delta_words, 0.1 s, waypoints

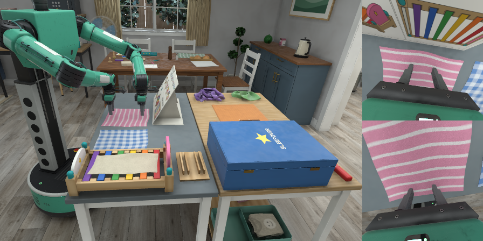R -416 648 1321, 0 100 0, 8 0 -100, 50. L -221 647 1327, -1 100 0, 7 0 -100, 50. Base. Camera 688, 2 47 88, 100 -4 0

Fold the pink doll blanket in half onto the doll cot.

R left 1 down 20 tipaway 0 L down 20 near 1 tipright 1 B500501500
